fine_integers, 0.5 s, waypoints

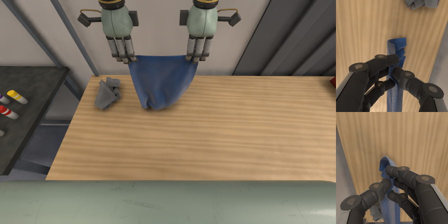R 521 -87 1122, 2 0 -100, -100 -1 -2, 2, tips 0 -10 144, 23 0 145, 0 10 148, -23 -2 145. L 519 132 1121, 1 0 -100, 100 0 1, 2, tips 0 9 143, 23 1 144, 0 -11 147, -23 0 145. Base. Head 0 57. Camera 125 0 1405, 54 0 -84, 0 -100 0
52120,-8700,112212,-22157,22013,-190,212,0,-1016,14386,2303,-47,14451,0,966,14759,-2303,-208,14459,51933,13165,112062,22191,22087,121,210,0,924,14309,2303,113,14387,0,-1056,14680,-2303,9,14467,0,0,0,3,9996

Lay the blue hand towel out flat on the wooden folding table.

49621,-8680,115723,-22226,22098,2,0,0,-178,13999,2303,-22,14416,0,16,14402,-2303,-259,14389,49415,13191,115529,22281,22176,-81,0,0,245,13989,2303,140,14372,0,-288,14399,-2303,120,14414,-7,-2,0,-1,9996
